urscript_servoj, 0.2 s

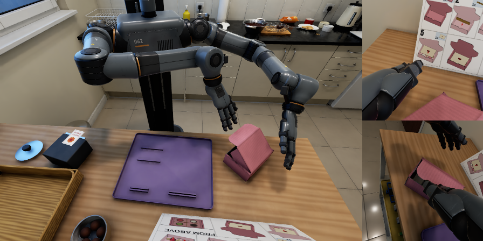R joints 93 23 -77 104 77 -78 82, 431 185 1016, -35 -4 -94, 87 35 -34, 27, tips 58 103 74, 33 143 96, 6 150 106, -22 144 97. L joints 32 69 -24 95 90 -62 43, 626 299 992, -15 -63 -76, -96 -9 26, 28, tips 58 -103 74, 33 -143 96, 6 -153 101, -22 -144 97. Torso joints 657. Camera 884 -88 1481, -66 18 -73, 27 96 -1
servoj([1.6167, 0.4019, -1.3403, 1.8227, 1.3431, -1.3559, 1.4362]) # right
rq_move(184) # right
set_thumb([0.058, 0.103, 0.074]) # right
set_index([0.033, 0.143, 0.096]) # right
set_middle([0.006, 0.150, 0.106]) # right
set_ring([-0.022, 0.144, 0.097]) # right
servoj([0.5536, 1.2036, -0.4134, 1.6662, 1.5744, -1.0819, 0.7544]) # left
rq_move(181) # left
set_thumb([0.058, -0.103, 0.074]) # left
set_index([0.033, -0.143, 0.096]) # left
set_middle([0.006, -0.153, 0.101]) # left
set_ring([-0.022, -0.144, 0.097]) # left
set_torso([0.657])

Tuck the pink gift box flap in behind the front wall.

servoj([1.6699, 0.3354, -1.3555, 1.7425, 1.3997, -1.4104, 1.3410]) # right
set_index([0.033, 0.142, 0.097]) # right
set_middle([0.006, 0.153, 0.102]) # right
servoj([0.5937, 1.1630, -0.3988, 1.5585, 1.7151, -1.2150, 0.4784]) # left
set_ring([-0.022, -0.144, 0.098]) # left
set_torso([0.655])
